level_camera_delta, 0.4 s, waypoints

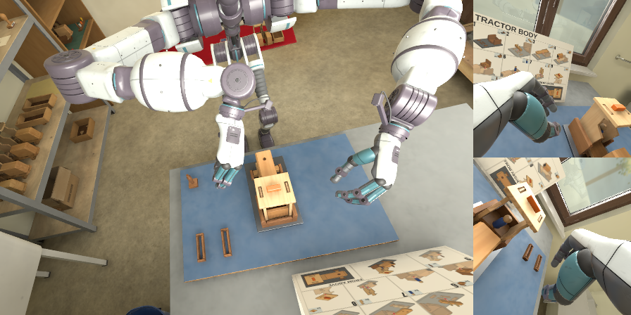R -148 587 315, -52 85 -14, 8 -11 -99, 27, tips 21 25 153, 22 91 154, 9 54 93. L 173 621 269, -76 64 -12, -16 0 99, 23, tips 21 -36 153, 30 -80 155, 6 -80 155. Base. Camera 771, -14 84 52, 99 17 0

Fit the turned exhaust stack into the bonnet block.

R370563553499496517501t500500500i500500500m500500500 L500500500500500500499t500500500i500501500m500500500 B500500500
